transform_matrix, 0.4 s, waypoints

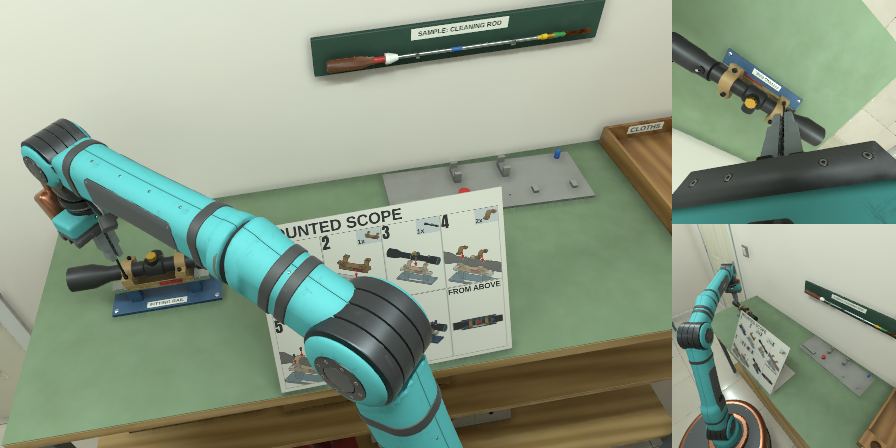R 576 550 1029, -1 0 -100, -75 66 0, 4. Base. Camera -147 204 1757, 70 -6 -72, -15 -99 -7
matrix: -0.664 -0.748 -0.005 0.576 -0.748 0.664 -0.001 0.550 0.004 0.003 -1.000 1.029; gripper: 0.004
base: 0.000 0.000 0.000

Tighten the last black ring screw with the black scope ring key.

matrix: -0.978 0.210 -0.005 0.576 0.210 0.978 -0.003 0.551 0.004 -0.004 -1.000 1.029
